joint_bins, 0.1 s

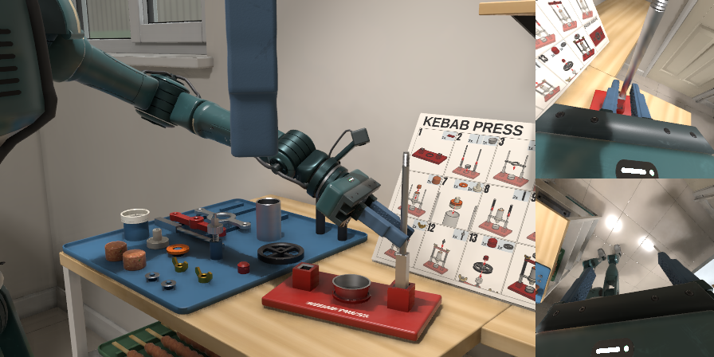R joints -19 122 33 112 -58 88 -144, 378 -325 382, 0 0 -100, 0 -100 0, 110. L joints 51 51 -73 96 -144 22 32, 592 176 131, 73 -45 -51, -53 -85 -1, 20. Torso joints 478. Base. Camera 376 -652 425, 3 97 -24, 100 -3 -2

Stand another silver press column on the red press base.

128 128 128 128 128 128 128 255 126 133 130 135 128 129 129 47 128 128 128 128
